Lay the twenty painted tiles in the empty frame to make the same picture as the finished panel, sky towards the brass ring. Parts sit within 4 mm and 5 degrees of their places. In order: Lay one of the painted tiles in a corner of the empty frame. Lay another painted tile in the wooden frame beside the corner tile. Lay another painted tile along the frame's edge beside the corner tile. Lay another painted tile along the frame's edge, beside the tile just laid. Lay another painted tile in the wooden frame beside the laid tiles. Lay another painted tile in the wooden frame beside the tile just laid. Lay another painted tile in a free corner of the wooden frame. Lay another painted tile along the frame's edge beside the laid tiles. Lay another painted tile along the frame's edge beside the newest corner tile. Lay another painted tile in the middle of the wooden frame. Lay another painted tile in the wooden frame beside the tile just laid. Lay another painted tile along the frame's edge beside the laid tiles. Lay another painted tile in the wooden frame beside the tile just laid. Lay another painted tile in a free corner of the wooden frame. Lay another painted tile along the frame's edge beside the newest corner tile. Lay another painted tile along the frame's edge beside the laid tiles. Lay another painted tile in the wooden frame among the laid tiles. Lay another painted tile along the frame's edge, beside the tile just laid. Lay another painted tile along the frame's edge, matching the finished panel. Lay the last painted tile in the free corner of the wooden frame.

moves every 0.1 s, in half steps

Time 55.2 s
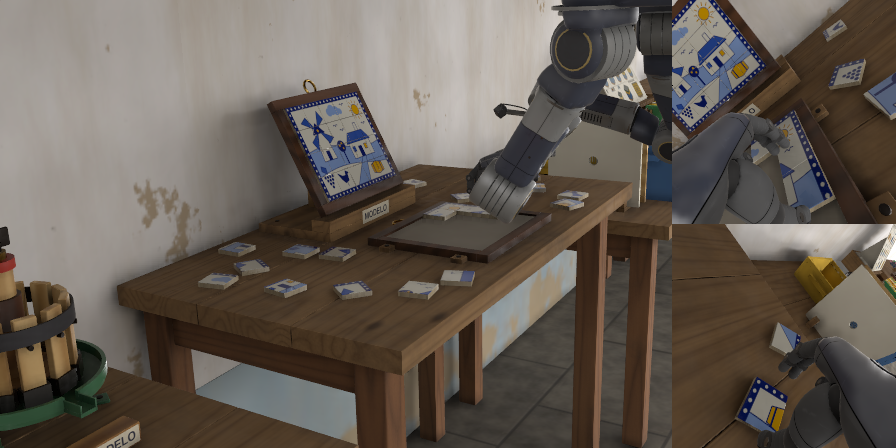C516 R617617767500600501514499599068t515505624i523588625m506589625r490540566l479539560e682588709 L579614700486599510580517442067t515494624i524412626m506412626r490460566l479461560e568590614

L474486431485524481500t500501500
L466500409482534481500
L462500397482540484500
L461494396483540485500
L470494417488530492500
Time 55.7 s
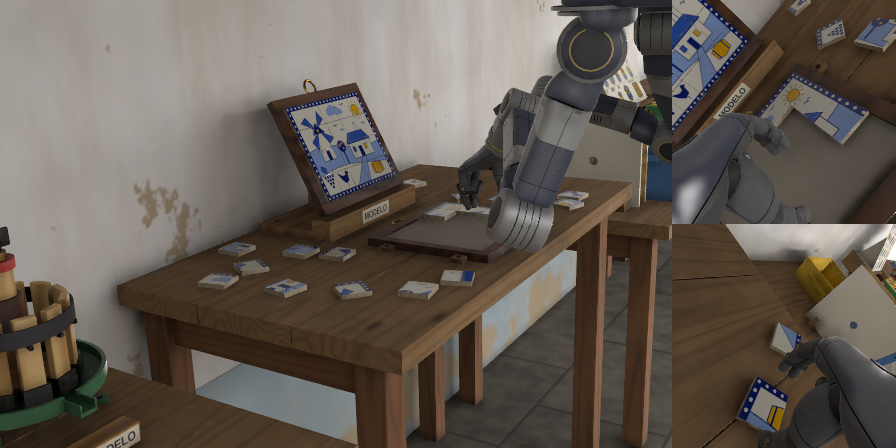C516 R617616767500600501514499599068t515505624i523588625m506589625r490540566l479539560e682588709 L571612675504600495558494419068t515495624i524412626m506412626r490460566l479461560e573597588

L480498442495522497500
L484502454497518500500
L485502456498516501500e557510472
L486500453497514500500e549506479
L483498452498516501500e524500473
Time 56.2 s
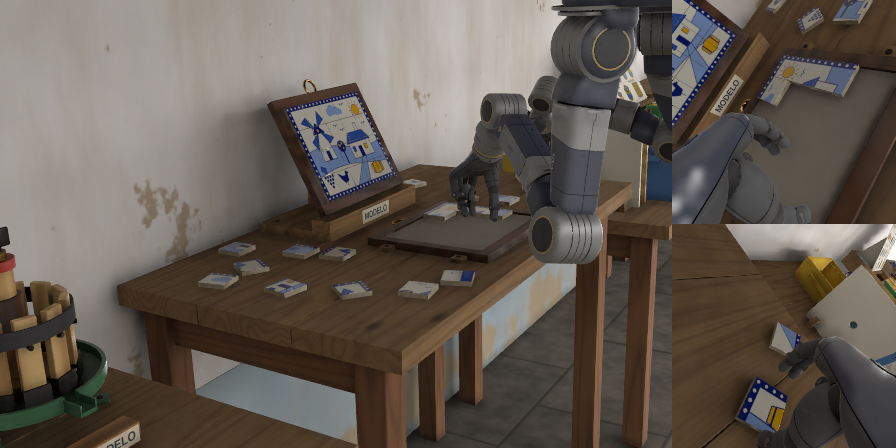C516 R617617767500600501514499599068t515505624i523588625m506589625r490540566l479539560e682588709 L566612662504600492543491410068t515495624i524412626m506412626r490460566l479461560e588600578

L483498452498518501500e481488451
L482502448500516500500e455478431
L482502445500516500500e460474427
L483502447499518498500
L478500431500526500500
